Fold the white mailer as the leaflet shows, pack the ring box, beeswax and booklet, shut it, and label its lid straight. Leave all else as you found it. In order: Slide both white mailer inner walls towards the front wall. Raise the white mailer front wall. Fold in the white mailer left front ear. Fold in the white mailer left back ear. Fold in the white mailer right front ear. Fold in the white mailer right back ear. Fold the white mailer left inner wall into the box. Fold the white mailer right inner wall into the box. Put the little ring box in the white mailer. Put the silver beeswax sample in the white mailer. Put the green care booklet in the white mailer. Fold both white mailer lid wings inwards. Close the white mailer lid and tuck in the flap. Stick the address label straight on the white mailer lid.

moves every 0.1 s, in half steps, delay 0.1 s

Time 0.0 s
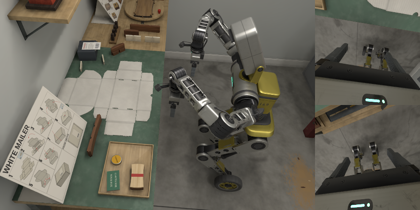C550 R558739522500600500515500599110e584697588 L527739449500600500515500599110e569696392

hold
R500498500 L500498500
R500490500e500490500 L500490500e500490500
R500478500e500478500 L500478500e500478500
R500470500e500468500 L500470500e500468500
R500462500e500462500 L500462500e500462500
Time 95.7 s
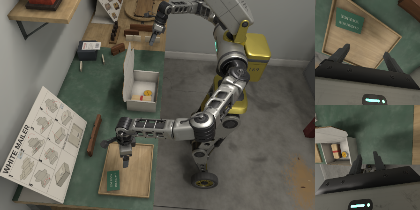C550 R496725557465589471498531595034e571696615 L469748382491600499479499598100e543674375

L471528418498510504500
L481518447498506502500
L491508477498504502500
hold
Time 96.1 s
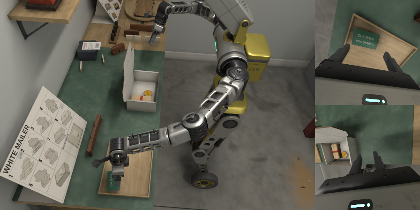C550 R496725557465589471498531595034e571696615 L464754366490599499486500599100e538680379

L500500498
hold
hold
L506518500500500496503
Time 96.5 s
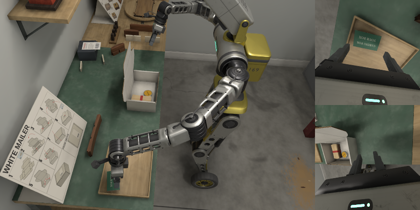C550 R496725557465589471498531595034e571696615 L463754365489599498487500599100e537680379

L512536499502502492500
L508542500
L500534500500500498500
L498518500
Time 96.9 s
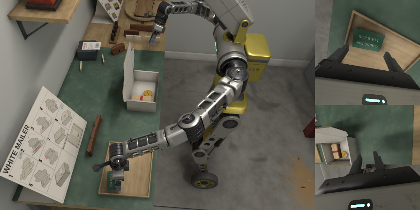C550 R496725557465589471498531595034e571696615 L465761364493600499488500599103e536683381

L498506500
hold
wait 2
L500506500
L500512502
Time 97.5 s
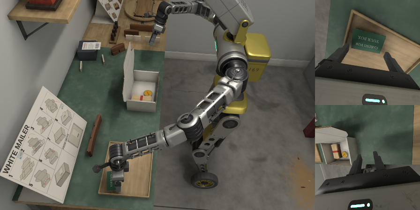C550 R496725557465589471498531595034e571696615 L464762365493600499487500599103e535685382

L498516502
L498516500
L498512500
hold
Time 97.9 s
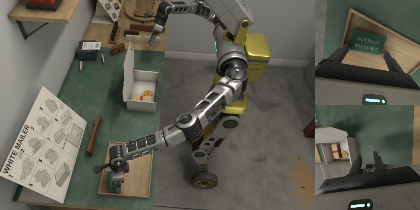C550 R496725557465589471498531595034e571696615 L464765365493600499487500599103e534687383

L500500500
L500498500500500500496
hold
L500500500500498500496
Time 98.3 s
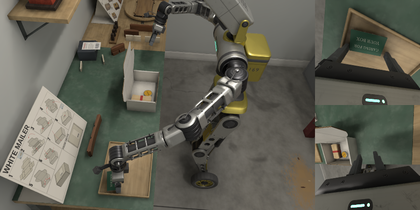C550 R496725557465589471498531595034e571696615 L464766365493600499487500599102e534687383

L500500500500500500496e496494502
L500500500500500500500
L500500500500500500496
hold
